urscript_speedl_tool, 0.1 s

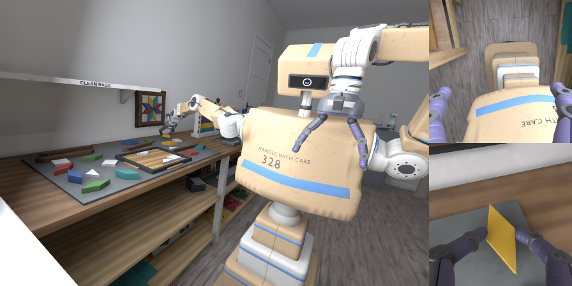R -328 319 1407, -45 71 55, 78 0 62, 34, tips 0 -25 146, 0 25 146. L 295 112 466, 0 100 0, -83 0 55, 126, tips 0 75 146, 0 -74 147. Base. Camera 1145, 3 24 97, 99 -11 0

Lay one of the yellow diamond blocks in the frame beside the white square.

speedl(in_tool([-0.005, -0.039, -0.100, -0.34, 0.00, 0.34]), a=5) # right
rq_move(217) # right
set_thumb([0.000, 0.000, 0.000]) # right
set_index([0.000, 0.000, 0.000]) # right
speedl(in_tool([0.000, 0.000, 0.000, 0.00, 0.00, 0.00]), a=5) # left
rq_move(0) # left
set_thumb([0.000, 0.000, 0.000]) # left
set_index([0.000, 0.000, 0.000]) # left
set_base([0.000, 0.000, 0.00])
